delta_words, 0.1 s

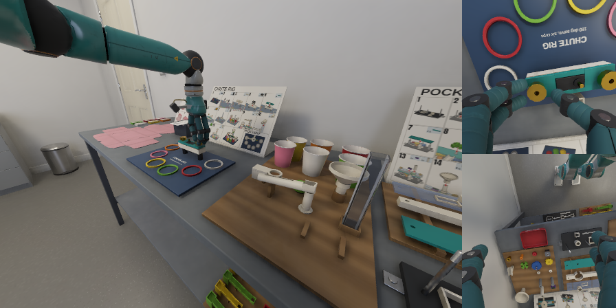R 358 -101 -208, 0 100 0, -70 0 72, 126, tips 0 -75 146, 12 74 147, -12 74 147. L -119 177 533, 0 100 1, -63 -1 78, 29, tips 0 23 145, 12 -23 147, -12 -23 147. Base. Head 46 24. Camera 269, 0 41 91, 100 0 0

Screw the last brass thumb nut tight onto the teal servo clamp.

Ri500500500m500500500 L left 1 near 1 tipnear 1 ccw 27 tipright 1 close 1t500499500i500500500m500500500 B500500500
